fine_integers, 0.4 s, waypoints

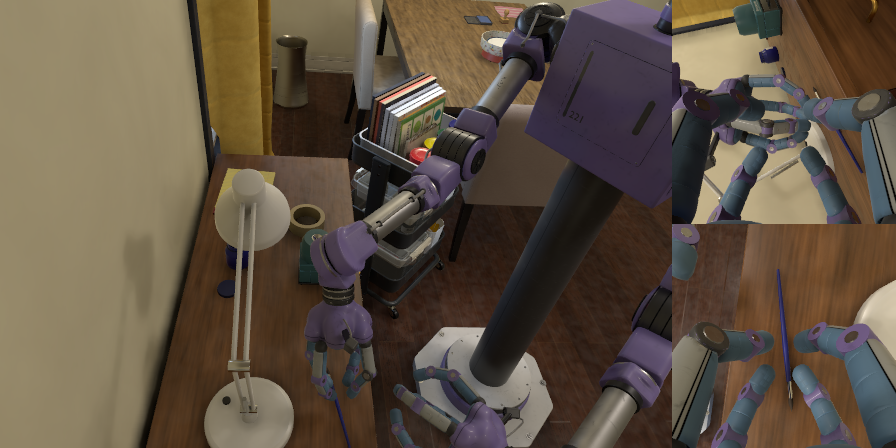R 793 37 57, 20 43 -88, 37 -86 -34, 35, tips 0 -28 179, 27 0 178, 0 27 178, -27 0 178. L 717 147 108, 16 -96 -23, -58 10 -81, 60, tips 0 40 179, 40 0 179, 0 -40 179, -40 0 179. Camera 1130 386 926, -47 -57 -68, -82 57 8
79344,3662,5708,-26677,-4595,-3952,3509,0,-2754,17857,2710,-1,17831,0,2714,17833,-2715,-1,17833,71727,14742,10821,8345,-21212,17594,5966,0,3973,17887,3951,-1,17890,0,-3954,17891,-3950,-2,17890

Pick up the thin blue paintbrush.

79938,3737,2143,-26533,-4218,-4237,3525,0,-2726,17829,2741,-1,17845,-1,2742,17846,-2744,0,17846,71659,15164,10950,8343,-21191,17593,5932,0,3960,17884,3935,-1,17873,0,-3935,17873,-3935,-2,17873
